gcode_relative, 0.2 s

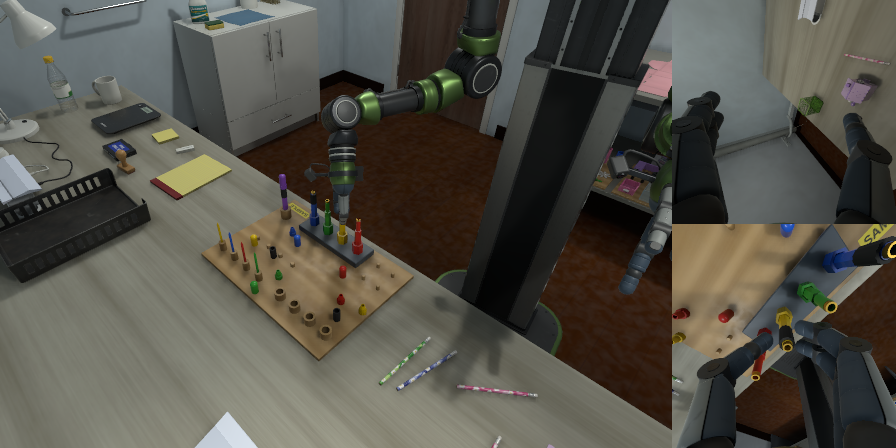R 401 -332 127, -3 -3 -100, -76 -65 4, 23, tips 0 -21 146, 12 20 147, -12 20 147. L 546 222 406, 86 0 -51, -51 0 -86, 126, tips 0 75 145, 12 -74 147, -12 -74 147. Base. Camera 1047 142 775, -60 -46 -65, -60 80 -1

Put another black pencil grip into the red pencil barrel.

T1 G91 G1 X0.0 Y0.3 Z16.9 A0.0 B0.0 C0.0 S23.6
